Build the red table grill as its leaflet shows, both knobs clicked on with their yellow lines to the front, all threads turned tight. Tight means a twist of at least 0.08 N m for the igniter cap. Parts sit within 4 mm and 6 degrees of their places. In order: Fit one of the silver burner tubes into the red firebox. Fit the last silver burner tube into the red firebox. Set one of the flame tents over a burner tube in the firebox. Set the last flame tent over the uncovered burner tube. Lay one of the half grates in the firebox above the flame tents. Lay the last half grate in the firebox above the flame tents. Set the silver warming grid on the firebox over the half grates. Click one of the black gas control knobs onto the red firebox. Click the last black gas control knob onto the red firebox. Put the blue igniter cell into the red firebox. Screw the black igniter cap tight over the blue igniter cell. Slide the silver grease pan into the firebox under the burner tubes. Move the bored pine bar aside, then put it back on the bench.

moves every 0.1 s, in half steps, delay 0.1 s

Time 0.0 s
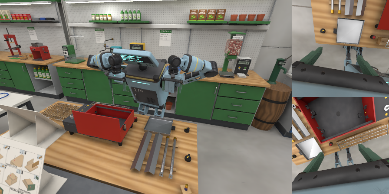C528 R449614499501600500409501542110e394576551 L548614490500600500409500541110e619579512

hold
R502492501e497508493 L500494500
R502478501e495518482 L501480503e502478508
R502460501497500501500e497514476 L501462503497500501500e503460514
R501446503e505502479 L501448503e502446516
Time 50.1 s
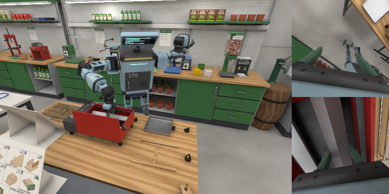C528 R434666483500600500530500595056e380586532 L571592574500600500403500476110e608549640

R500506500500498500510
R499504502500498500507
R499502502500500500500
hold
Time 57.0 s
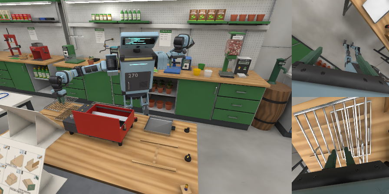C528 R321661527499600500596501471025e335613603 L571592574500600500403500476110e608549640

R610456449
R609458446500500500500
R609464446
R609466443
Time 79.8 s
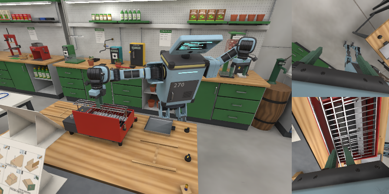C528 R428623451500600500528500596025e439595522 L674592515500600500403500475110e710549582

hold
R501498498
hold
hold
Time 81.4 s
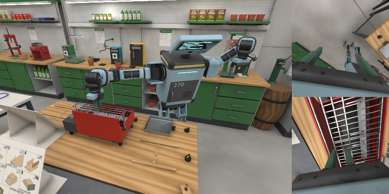C528 R424629450500600500529500596025e439596523 L673592515500600500403500475110e710549582

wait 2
R500500500
R500502500
R500506500
R502508501497500501500
R502508501
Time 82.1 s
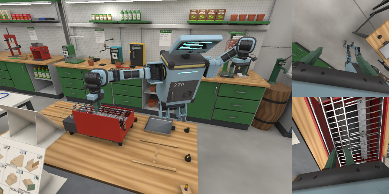C528 R424630450500600500529500596025e439596523 L673592515500600500403500475110e710549582

R500508500500500500500
R500508500
R500510500
R500510500
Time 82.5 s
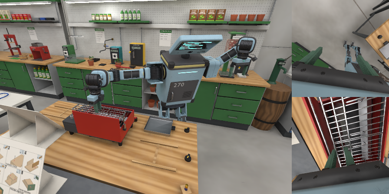C528 R424632450500600499529501596025e438596524 L673592515500600500403500475110e710549582

R502510501
R502508501
R500508500
R500508500
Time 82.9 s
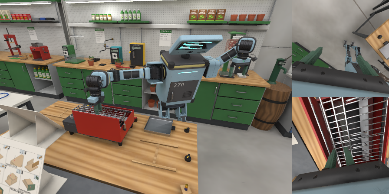C528 R424634450499600500529501596025e438597525 L673592515500600500403500475110e710549582

R499510502
R499508502
R500506500
R500504500
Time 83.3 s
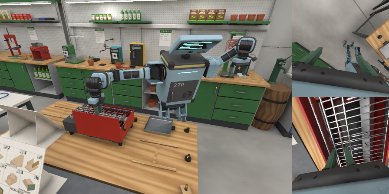C528 R424637450500600499529501596025e438597525 L673592515500600500403500475110e710549582

hold
hold
R500502500500500500510
R500502500500500500509
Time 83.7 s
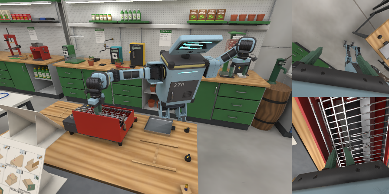C528 R424637450499600499529501596025e438597525 L673592515500600500403500475110e710549582

hold
hold
hold
hold
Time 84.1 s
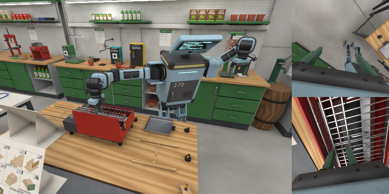C528 R424638450499600499529501596034e438597526 L673592515500600500403500475110e710549582

R500484500
R503466499500500500494
R522450493500496500500
R546444485500488500500
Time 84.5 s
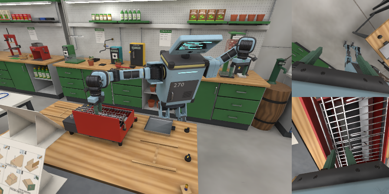C528 R425633450500600499529501596028e438596525 L673592515500600500403500475110e710549582

R582456476500480500500
R608474469500474500500
R619494465502472501500
R620508463500470500500
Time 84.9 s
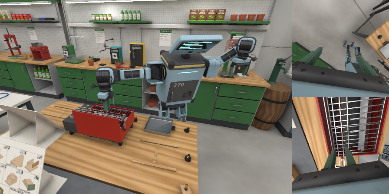C528 R444625445499600499513501599028e440595520 L673592515500600500403500475110e710549582

R620520463501470498500
R617526463501470498500
R617532463501470498500e526490448
R617538463500470500500
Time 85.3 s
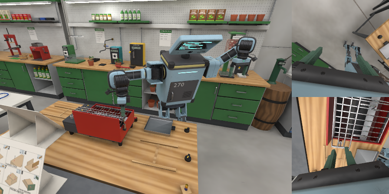C528 R469629437499600500491500600028e444594509 L673592515500600500403500475110e710549582

R614540464498470499500
R614548464501470498500
R610550463501472498500
R610552463500472500500e553504437
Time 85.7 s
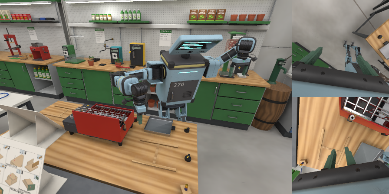C528 R495639429499600500469500595028e452593496 L673592515500600500403501475110e710549582

R609552465498472499500e560504437
R607552464498472499500
R607556464498472499500
R607562464500472500500
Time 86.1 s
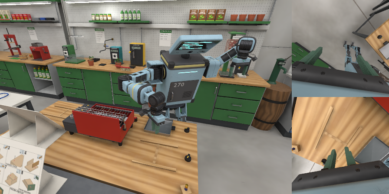C528 R518650421500600500449500586028e466594482 L673592515500600500403500475110e710549582

R605558463500472500500
R607558464500472500500
R607558464498472499500
R605558463498472499500
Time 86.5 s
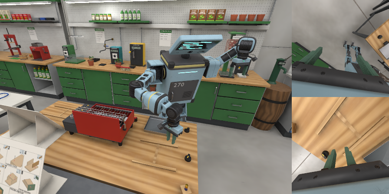C528 R541663414499600501432499574028e485600470 L673592515500600500403501475110e710549582

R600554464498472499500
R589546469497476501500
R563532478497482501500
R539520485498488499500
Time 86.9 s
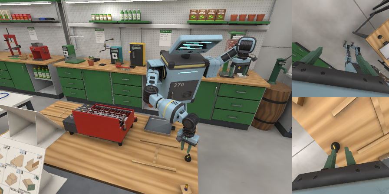C528 R562674407499600500420500559028e509607464 L673592515500600500403501475110e710549582

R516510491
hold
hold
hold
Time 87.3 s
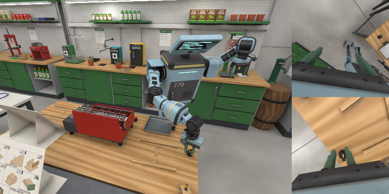C528 R565676406500600500417500557028e515608463 L673592515500600500403500475110e710549582

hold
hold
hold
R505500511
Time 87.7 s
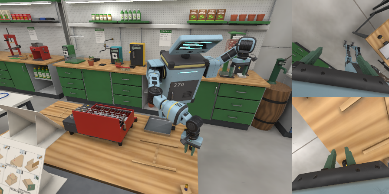C528 R565676405500600499418500557028e515608463 L673592515500600500403500475110e710549582

R513500523502502501500
R526500544502504501500
R537500564500506500500
R541502574500508500500e483492500
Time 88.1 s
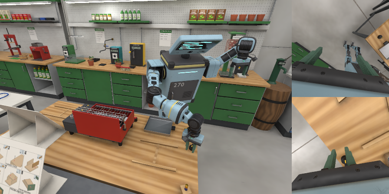C528 R569676412500600500419500558028e514608463 L673592515500600500403500475110e710549582

R541502571500508500500
R530502552
R519502532501504498500
hold
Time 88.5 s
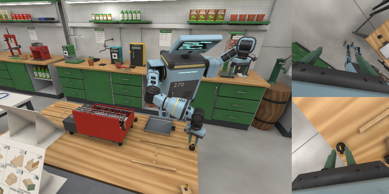C528 R577676425499600499421500562028e511607463 L673592515500600500403500475110e710549582

R502500504
hold
hold
R500504500
R501510498
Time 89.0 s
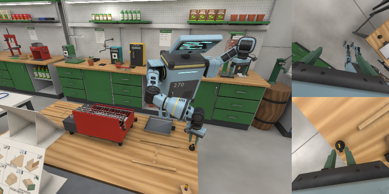C528 R578676427500600500422500563028e511607463 L673592515500600500403500475110e710549582

R501520498500498500500
R501526498
R502528501
R502524501
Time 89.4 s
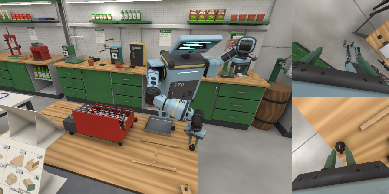C528 R578680426500600500422500562028e512609464 L673592515500600500403500475110e710549582

R500520500
R500514500
hold
hold
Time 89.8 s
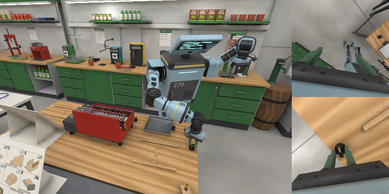C528 R578685426500600500422500562028e512612464 L673592515500600500403500475110e710549582

R501500498500500500472
hold
R500500500
hold
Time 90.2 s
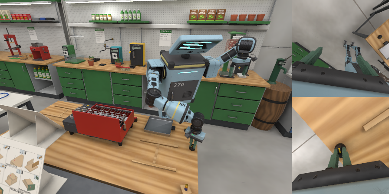C528 R578685426500600500422500562012e513612464 L673592515500600500403500475110e710549582

hold
hold
R500486500
R494468501500502500500
R476446508500510500500
